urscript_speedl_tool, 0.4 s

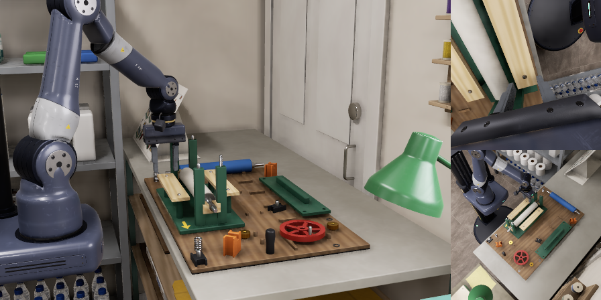R -172 423 1482, 0 100 0, -96 0 -28, 44. Base. Camera 1415, 0 25 97, 100 1 0

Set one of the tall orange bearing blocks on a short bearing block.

speedl(in_tool([0.095, -0.018, -0.193, 0.03, -0.06, 0.17]), a=5)
rq_move(166)
set_base([0.000, 0.000, 0.000])
